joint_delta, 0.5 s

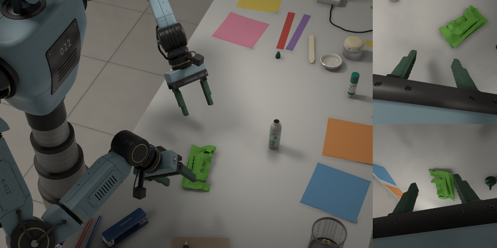R joints 33 29 -62 119 -150 76 147, 391 -26 89, 39 38 -84, -88 -13 -47, 70. L joints -4 69 -32 133 -142 44 18, 339 241 85, 50 -38 -78, -63 -78 -2, 70. Torso joints 296. Camera 799 -902 1324, -27 63 -73, 93 37 -3

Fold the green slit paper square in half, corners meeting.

done
